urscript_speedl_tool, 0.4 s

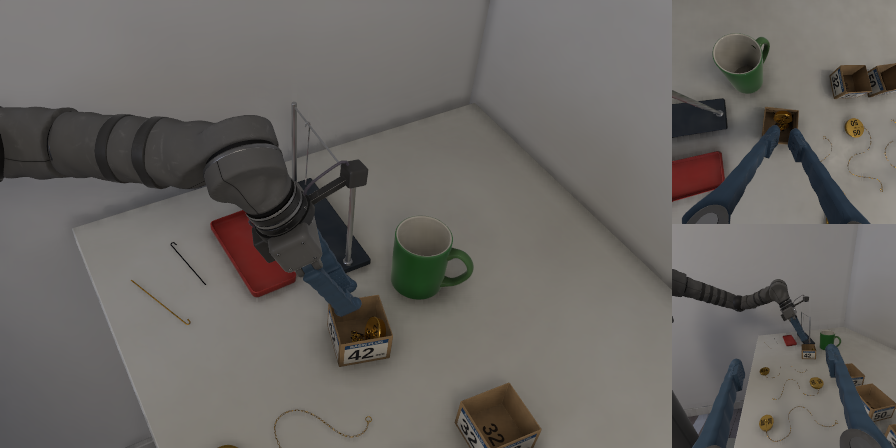R 83 611 202, -35 11 93, 93 -11 36, 124. L 37 732 589, 46 89 1, 16 -7 -98, 15. Camera 838, 3 72 70, 100 -4 0

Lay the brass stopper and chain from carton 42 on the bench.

speedl(in_tool([0.000, 0.000, 0.000, 0.00, 0.00, 0.00]), a=5) # right
rq_move(0) # right
speedl(in_tool([-0.002, -0.003, 0.015, 0.02, -0.03, -0.03]), a=5) # left
rq_move(225) # left
